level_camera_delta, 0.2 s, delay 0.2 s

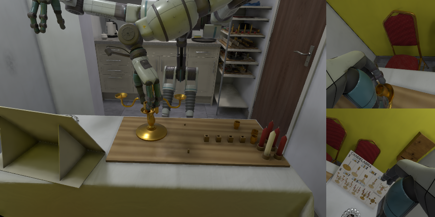R -470 79 901, 0 100 0, -16 0 -99, 119, tips 21 -14 152, 30 130 154, 6 130 155. L -58 326 682, 1 100 3, -65 -2 76, 30, tips 21 -33 153, 34 -83 154, 9 -84 154. Base. Camera 565, 1 46 89, 100 -1 0

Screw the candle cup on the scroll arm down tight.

R501500499i500500500m500500500 L501501500500500500499t499500500i500501500m500500500 B500500500
